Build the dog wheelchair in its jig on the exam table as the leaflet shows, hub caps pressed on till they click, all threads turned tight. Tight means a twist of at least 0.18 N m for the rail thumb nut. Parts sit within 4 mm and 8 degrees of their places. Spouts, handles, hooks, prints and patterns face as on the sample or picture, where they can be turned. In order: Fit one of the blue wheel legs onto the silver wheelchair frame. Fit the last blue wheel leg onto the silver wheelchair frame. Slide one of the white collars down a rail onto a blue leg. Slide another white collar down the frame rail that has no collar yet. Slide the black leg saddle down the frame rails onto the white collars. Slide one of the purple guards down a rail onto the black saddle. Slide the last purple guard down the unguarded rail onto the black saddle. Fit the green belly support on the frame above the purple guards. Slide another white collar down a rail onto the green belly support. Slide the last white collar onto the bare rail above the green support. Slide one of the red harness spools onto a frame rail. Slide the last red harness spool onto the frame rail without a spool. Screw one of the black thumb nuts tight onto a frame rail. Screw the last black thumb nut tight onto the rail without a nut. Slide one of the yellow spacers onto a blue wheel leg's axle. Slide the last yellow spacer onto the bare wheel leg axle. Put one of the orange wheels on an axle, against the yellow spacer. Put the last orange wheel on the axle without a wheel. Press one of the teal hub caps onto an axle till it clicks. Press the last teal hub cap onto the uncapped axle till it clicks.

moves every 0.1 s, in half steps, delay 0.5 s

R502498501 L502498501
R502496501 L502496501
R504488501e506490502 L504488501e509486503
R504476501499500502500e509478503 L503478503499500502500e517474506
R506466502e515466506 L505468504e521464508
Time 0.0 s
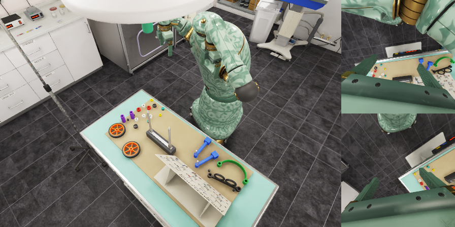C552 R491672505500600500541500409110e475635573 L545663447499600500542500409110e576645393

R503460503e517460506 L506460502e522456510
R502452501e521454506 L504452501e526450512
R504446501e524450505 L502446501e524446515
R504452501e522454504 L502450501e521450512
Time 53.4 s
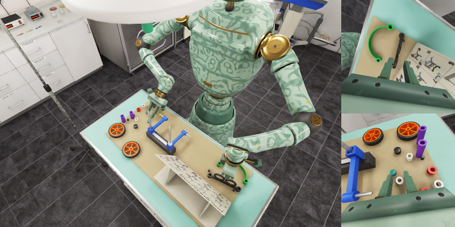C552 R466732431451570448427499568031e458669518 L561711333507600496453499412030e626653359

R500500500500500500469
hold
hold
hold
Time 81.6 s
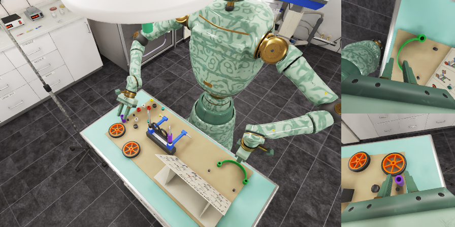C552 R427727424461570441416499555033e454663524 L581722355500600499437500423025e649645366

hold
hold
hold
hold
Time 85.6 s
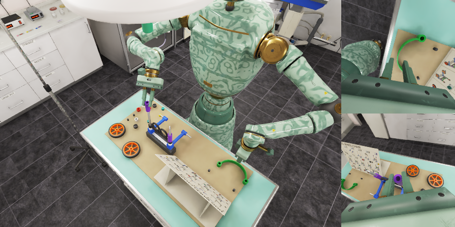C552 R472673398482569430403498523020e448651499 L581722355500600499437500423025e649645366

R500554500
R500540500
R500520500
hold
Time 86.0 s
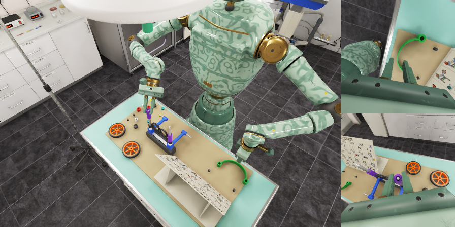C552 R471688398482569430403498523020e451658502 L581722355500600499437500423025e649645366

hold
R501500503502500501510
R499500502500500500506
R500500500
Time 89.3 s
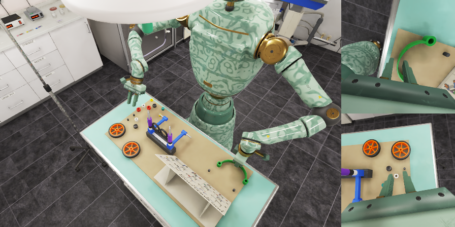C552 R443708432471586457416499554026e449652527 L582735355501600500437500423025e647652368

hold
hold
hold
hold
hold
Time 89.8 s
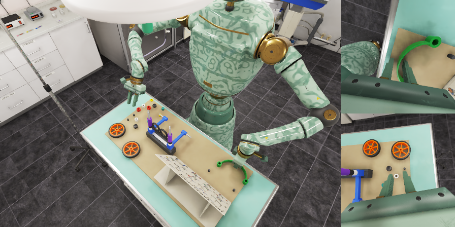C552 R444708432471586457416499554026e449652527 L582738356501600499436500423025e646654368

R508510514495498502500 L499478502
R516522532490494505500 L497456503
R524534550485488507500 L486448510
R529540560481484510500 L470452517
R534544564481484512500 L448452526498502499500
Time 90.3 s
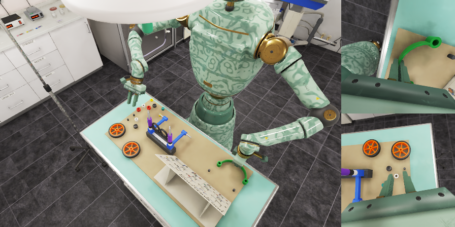C552 R444708432471586457416499554026e449652527 L582738356501600500436500423004e646654368

R534542559481486510500 L429448536
R526532546485488507500 L419446540
R518522532490490505500 L416444542500502500500
R508512518 L416442543
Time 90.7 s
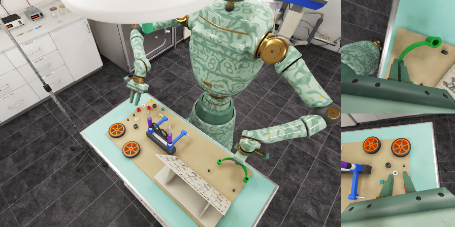C552 R446712438470582450414499551026e451652535 L580731356500600499437500423004e647651367

L416442543500502500500
L414444543
L414444543500502500500
L416442543
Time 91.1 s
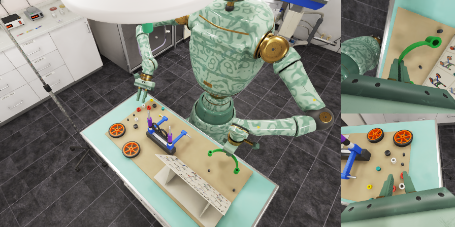C552 R453721450471572437409499541026e457650548 L566720363500600498436499423004e638655364

L416442543499502502500e398482492
L416442543e398476499
L416444543501502503500e401468502
L416442543e399460507
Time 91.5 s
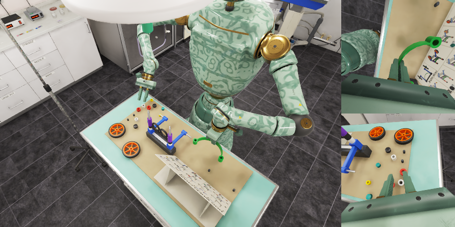C552 R454722452472571435408499539026e458650550 L548708372500600498435498424004e619657359

L416442543499502502500e401458514
L413444545499504502500e404458524
L413448545e409460532
L423458540e421468535
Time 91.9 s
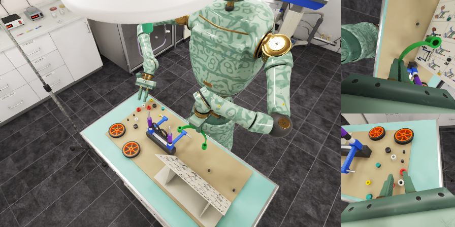C552 R454722452472571435408499539026e458650550 L530696381500600497434498425004e596653357

L434468535501502503500
L450488524
L467502513
L485510507
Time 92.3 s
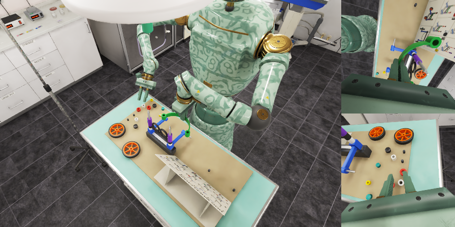C552 R454722452472571435408499539026e458650550 L511684390499600497433497426004e575644361

L495506502
hold
hold
L503516499
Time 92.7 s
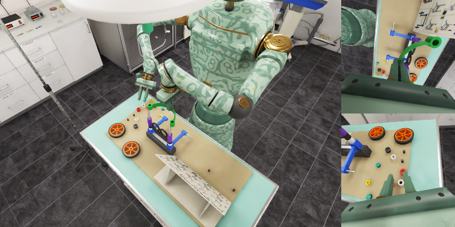C552 R454722452472571435408499539026e458650550 L497677398499600497432497427004e561639368

L501532496
L501538496
L501532498
L502518501
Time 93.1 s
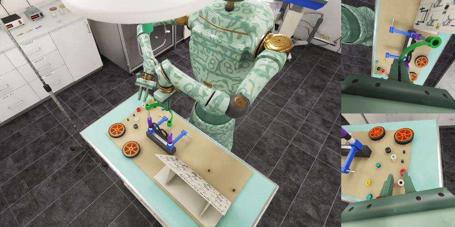C552 R454722452472571435408499539026e458650550 L494679399498600498432497427004e559640369

hold
hold
L500522500e501522509
L500544500e505540515
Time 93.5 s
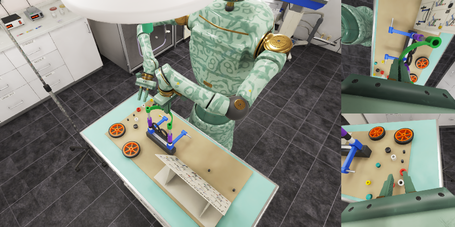C552 R454722452472571435408499539026e458650550 L495684398498600498432497427004e560644370

L500550500
L500540500
L500524500
hold
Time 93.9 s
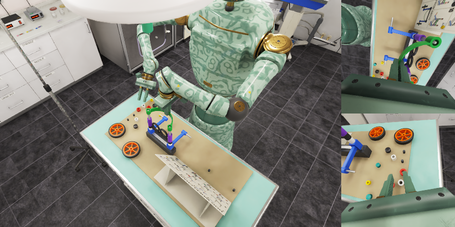C552 R454722452472571435408499539026e458650550 L495687398498600498432497427004e561646370

hold
L502498501500500500510
hold
hold
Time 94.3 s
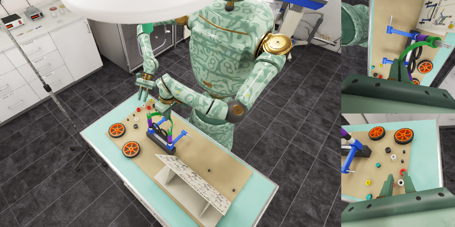C552 R454722452472571435408499539026e458650550 L495696398498600498432497427004e562653373

hold
L500500500
hold
hold
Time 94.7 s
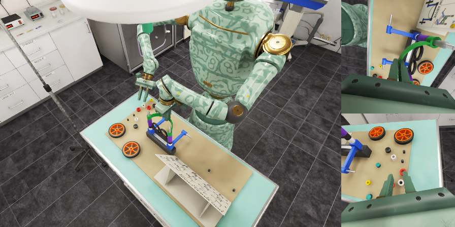C552 R454722452472571435408499539026e458650550 L495697398498600497432497427014e562654373

hold
R494500475500500500506 L502476501
R486502446 L504456500
R474506420 L510454497498506499500
R471506406 L519466494494514498500
R473506411 L529482490492522499500
R481508431499500502500 L537494486489528500500
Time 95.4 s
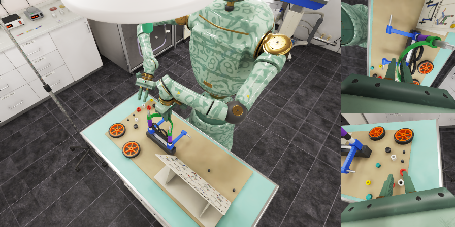C552 R454723452472571435408499539029e458650550 L495697398498600497432497427014e562654373

R487522455 L540502485487532500500e530512483
R494532476 L540506485487534500500e531516486
R496526492 L539508482485536499500e533516487
R501510498 L537510482485536499500
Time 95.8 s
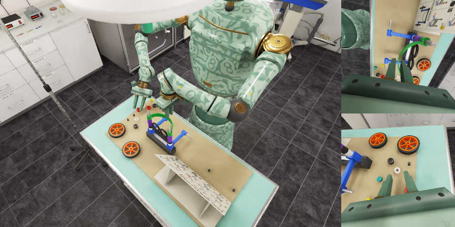C552 R449724434472571435408499539032e455658538 L497688397498600495427495432014e562648370

L536512483487536500500
L532514484487536500500
L530516483485536499500
L528518483485536499500
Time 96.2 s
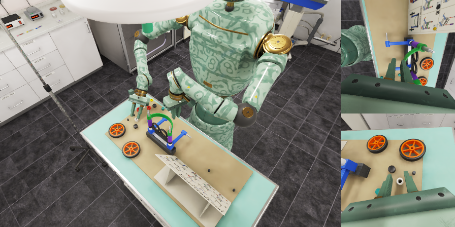C552 R446729425472571435408499539032e455663528 L505689393496599486413489452014e568649366

L528518483487534500500e541536504
L526520482487534500500e542540507
L526520482485536499500e546540508
L525520484485536499500e546536508
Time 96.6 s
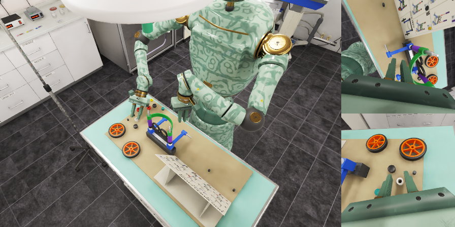C552 R446730425471570435408499539032e456664528 L512692390491597478403486478014e576653364

L523520483487536501500e550532508
L523520483487536501500e552530509
L521520482485536501500e553522507
L521520484485536499500
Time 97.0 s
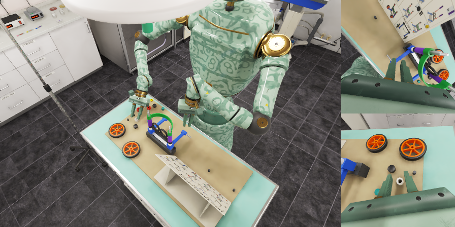C552 R446730425471570435408499539032e456664528 L518696386485595472401486505014e585661364

L523522485487536500500
L523520485487536501500
L521520484487536501500
L520520486487536500500
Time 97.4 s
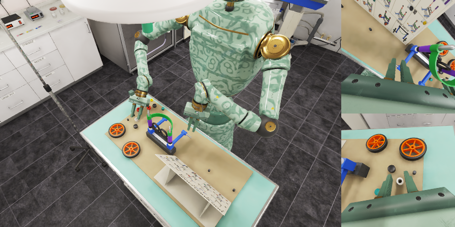C552 R446730425471570435408499539032e456664528 L523700382477592468406488532014e595668366

L522520487487536500500
L520518486487534501500
L517514489489526500500
L511508493494518500500
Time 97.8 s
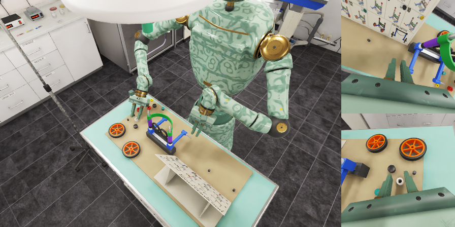C552 R446730425471570435408499539032e456664528 L528705379468588466418493557014e607669366

L506504496496510500500
hold
L502500501
hold
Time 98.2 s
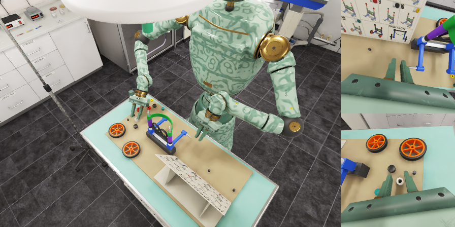C552 R446730425471570435408499539032e456664528 L532709376460585467435499576014e619667365

R500502500
R502514501
R502526501
R500528500
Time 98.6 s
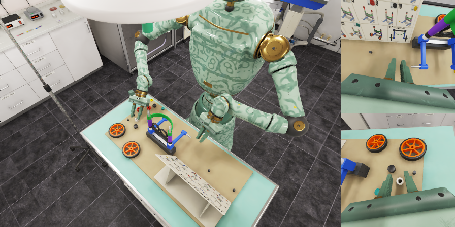C552 R446730425471570435408499539032e456664528 L533710375458585467440501580014e623665365

R499524502
R501518503
R502508501
hold
hold
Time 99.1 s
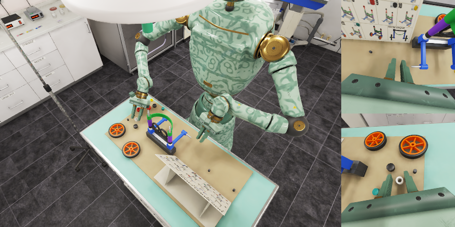C552 R446734425472570435408499539032e457666527 L533710375458585467440501580014e623665365

R500500500500500500468
hold
hold
hold
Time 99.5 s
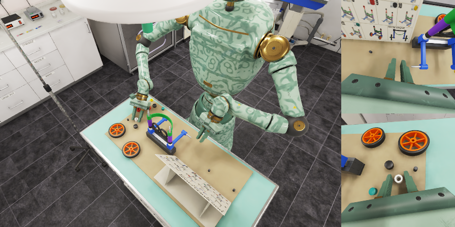C552 R446737425471570435408499539032e458667527 L533710375458585467440501580014e623665365

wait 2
R500476500
R501454498
R506440489
R513436477500502500500
R523426466500504500500
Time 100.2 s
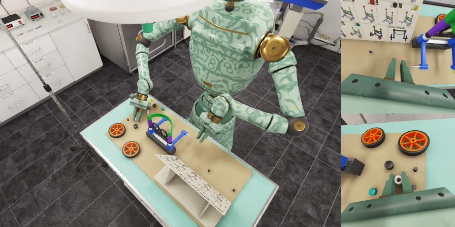C552 R446737425471570435408499539018e458667527 L533710375458585467440501580014e623665365

R532416461500504500500
R543412465500504500500
R551412472500504500500
R558416477500504500500
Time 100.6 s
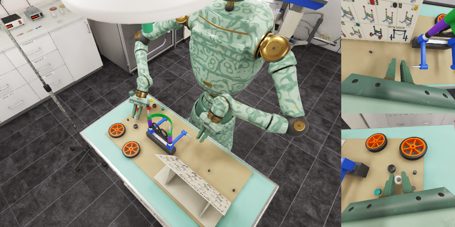C552 R446729425471570435408499539018e456664527 L533710375458585467440501580014e623665365

R563418481499504502500
R568422478
R573426476500502500500
R572432467500502500500
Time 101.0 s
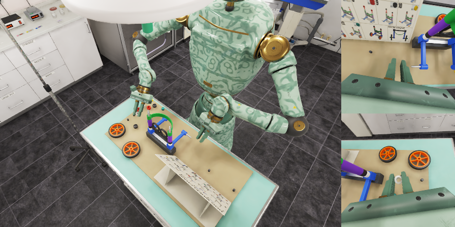C552 R453712417469570436409498542018e453662522 L533710375458585467440501580014e623665365

R572438456
R566446443
R562454431e538504392
R557462421499498502500e543498396
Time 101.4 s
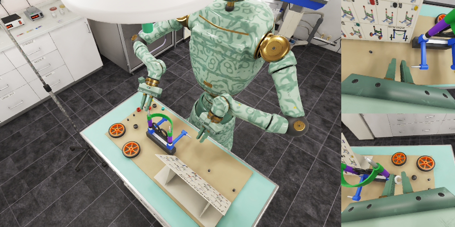C552 R466695412467570436410498544018e453663512 L533710375458585467440501580014e623665365

R553468415e544490405
R546476410498496499500e542482415
R540484415498494499500
R531494435498492499500
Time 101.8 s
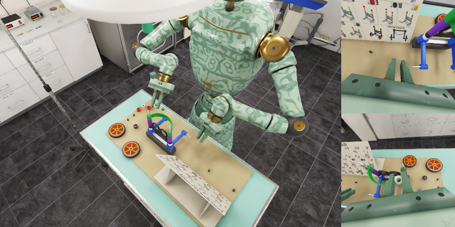C552 R481681403466570436411498545018e456664492 L533710375458585467440501580014e623665365

R519500454497494501500
R509514476497496501500
R503522492498496499500
R500518500
